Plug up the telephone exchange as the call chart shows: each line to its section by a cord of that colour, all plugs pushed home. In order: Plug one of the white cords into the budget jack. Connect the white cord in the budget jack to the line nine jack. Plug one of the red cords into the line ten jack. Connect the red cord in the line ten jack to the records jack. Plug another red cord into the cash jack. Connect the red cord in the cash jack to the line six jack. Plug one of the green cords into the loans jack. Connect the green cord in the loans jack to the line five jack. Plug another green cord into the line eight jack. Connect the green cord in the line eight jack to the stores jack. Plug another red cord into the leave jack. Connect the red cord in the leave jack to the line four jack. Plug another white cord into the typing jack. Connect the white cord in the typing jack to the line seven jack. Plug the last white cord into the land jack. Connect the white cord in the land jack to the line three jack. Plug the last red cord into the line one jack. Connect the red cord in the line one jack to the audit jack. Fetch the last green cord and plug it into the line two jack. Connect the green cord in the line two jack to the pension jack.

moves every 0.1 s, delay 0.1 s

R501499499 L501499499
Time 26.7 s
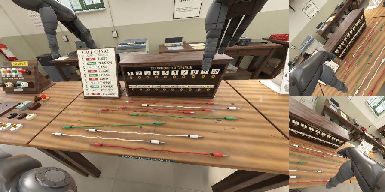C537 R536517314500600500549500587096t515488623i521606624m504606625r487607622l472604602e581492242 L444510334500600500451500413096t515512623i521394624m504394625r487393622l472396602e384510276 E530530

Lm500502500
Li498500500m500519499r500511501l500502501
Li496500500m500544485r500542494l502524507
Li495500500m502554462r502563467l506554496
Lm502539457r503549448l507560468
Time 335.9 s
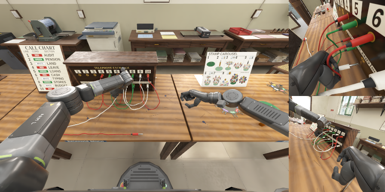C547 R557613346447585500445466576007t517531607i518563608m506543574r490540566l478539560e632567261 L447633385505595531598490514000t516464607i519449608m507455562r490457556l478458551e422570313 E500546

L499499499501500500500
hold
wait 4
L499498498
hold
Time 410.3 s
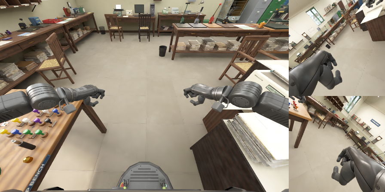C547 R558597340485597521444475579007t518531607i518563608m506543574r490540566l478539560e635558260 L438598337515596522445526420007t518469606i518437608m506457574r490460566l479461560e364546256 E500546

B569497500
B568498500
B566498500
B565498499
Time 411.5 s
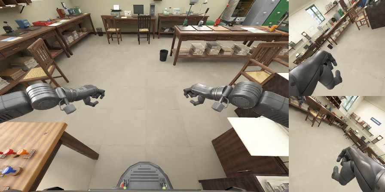C547 R558597340485597521444475579007t518531607i518563608m506543574r490540566l478539560e635558258 L438598337515596522445526420007t518469606i518437608m506457574r490460566l479461560e363546254 E500546

B536499500
B533499500
B528499500
B523499500
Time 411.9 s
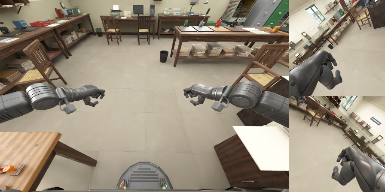C547 R558597339485597521444475579007t518531607i518563608m506543574r490540566l478539560e635558257 L438598337515596522445526420007t518469606i518437608m506457574r490460566l479461560e364546252 E500546

B520499500
B516499500
B511500500
B506500500
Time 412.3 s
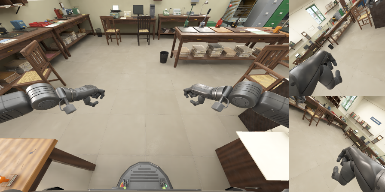C547 R558597340485597521444475579007t518531607i518563608m506543574r490540566l478539560e635558256 L438598337515596522445526420007t518469606i518437608m506457574r490460566l479461560e363546252 E500546

hold
B502500501
B505500503
B509500506
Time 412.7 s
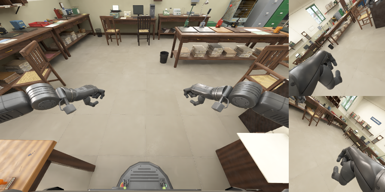C546 R558597340485597521444475579007t518531607i518563608m506543574r490540566l478539560e635558257 L438598337515596522445527421007t518469606i518437608m506457574r490460566l479461560e364546252 E500546

B512500508
B516500509
B519500511
B522500514
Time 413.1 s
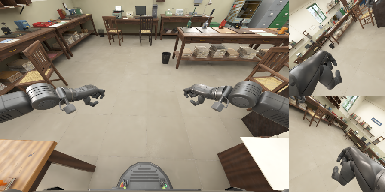C547 R558597340485597521444475579007t518531607i518563608m506543574r490540566l478539560e635558259 L438598337515596522445527420007t518469606i518437608m506457574r490460566l479461560e363546253 E500546

B524501516
B527501517
B531501519
B534500521
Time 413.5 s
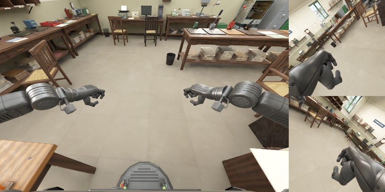C546 R558597340485597521444474579007t518531607i518563608m506543574r490540566l478539560e635558260 L438598337515596522445527421007t518469606i518437608m506457574r490460566l479461560e363546253 E500546

B537500524
B540501526
B543501527
B545501528
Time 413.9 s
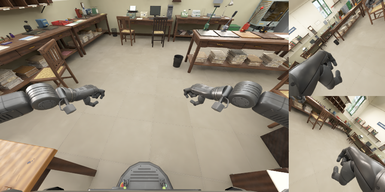C547 R558597340485597521444475579007t518531607i518563608m506543574r490540566l478539560e635558260 L438598337515596522445527420007t518469606i518437608m506457574r490460566l479461560e363546253 E500546

B548501530
B550502531
B553502533
B554502535
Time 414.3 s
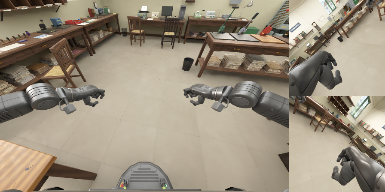C547 R558597340485597521444474579007t518531607i518563608m506543574r490540566l478539560e635558261 L438598337515596522445527420007t518469606i518437608m506457574r490460566l479461560e363546253 E500546

B557502536
B559502537
B561502538
B563502540
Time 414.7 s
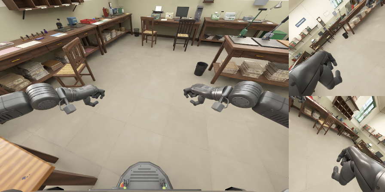C547 R558597340485597521444475579007t518531607i518563608m506543574r490540566l478539560e635558262 L438598337515596522445527420007t518469606i518437608m506457574r490460566l479461560e363546253 E500546

B564502541
B565503541
B567503542
B569503544
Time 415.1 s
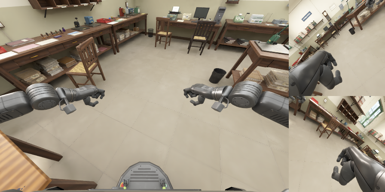C547 R558597340485597521444475579007t518531607i518563608m506543574r490540566l478539560e634558263 L438598337515596522445526420007t518469606i518437608m506457574r490460566l479461560e363546253 E500546

B569503544
B571503544
B571503545
B572503546
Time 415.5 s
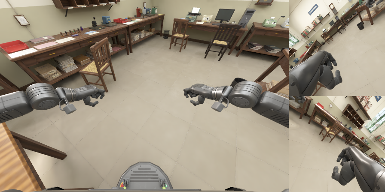C547 R558597340485597521444475579007t518531607i518563608m506543574r490540566l478539560e634558263 L438598337515596522445526420007t518469606i518437608m506457574r490460566l479461560e363546253 E500546

B572503546
B573503546
B574503546
B573503545
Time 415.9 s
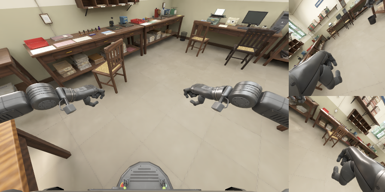C547 R558597340485597521444475579007t518531607i518563608m506543574r490540566l478539560e634558263 L438598337515596522445526420007t518469606i518437608m506457574r490460566l479461560e363546253 E500546

B574503547
B572503546
B573503546
B572503545
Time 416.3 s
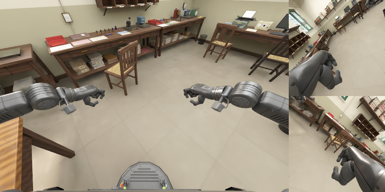C547 R558597340485597521444475579007t518531607i518563608m506543574r490540566l478539560e634558262 L438598337515596522445526420007t518469606i518437608m506457574r490460566l479461560e363546253 E500546

B572503546
B570503545
B570503544
B570503544
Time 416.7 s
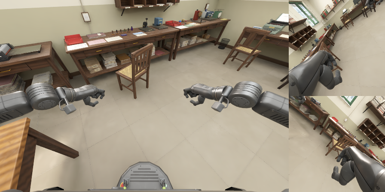C547 R558597340485597521444475579007t518531607i518563608m506543574r490540566l478539560e634558263 L438598337515596522445526420007t518469606i518437608m506457574r490460566l479461560e363546253 E500546

B567503542
B567503542
B564502540
B563502540
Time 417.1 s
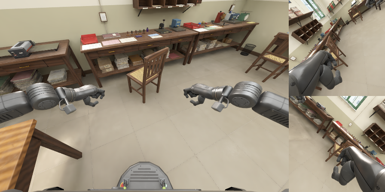C547 R558597340485597521444475579007t518531607i518563608m506543574r490540566l478539560e635558262 L438598337515596522445526420007t518469606i518437608m506457574r490460566l479461560e363546253 E500546

B560502539
B559502538
B557502536
B555502534
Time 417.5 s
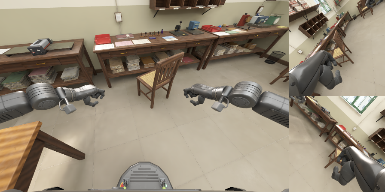C547 R558597340485597521444475579007t518531607i518563608m506543574r490540566l478539560e635558261 L438598337515596522445526420007t518469606i518437608m506457574r490460566l479461560e363546253 E500546

B553502533
B550501532
B548501530
B546501529
